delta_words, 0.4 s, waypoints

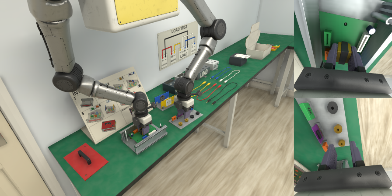R 139 616 824, 0 100 0, 60 0 -80, 34. L -82 639 747, -1 100 0, 64 0 -77, 28. Base. Camera 694, -5 52 86, 100 10 0

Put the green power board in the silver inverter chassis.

R right 0 L down 16 tipaway 0 close 28
